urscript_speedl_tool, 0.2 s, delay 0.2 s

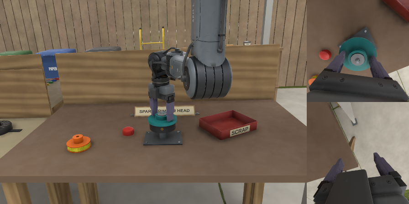R 651 338 723, 0 100 0, 97 0 -25, 94. L 16 362 877, 0 100 0, 69 0 -72, 74. Base. Camera 467, -2 33 94, 100 5 0

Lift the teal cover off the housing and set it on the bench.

speedl(in_tool([0.000, 0.000, 0.000, 0.00, 0.00, 0.00]), a=5) # right
rq_move(0) # right
speedl(in_tool([0.000, 0.000, 0.000, 0.00, 0.00, 0.00]), a=5) # left
rq_move(163) # left
set_base([0.000, 0.000, 0.00])
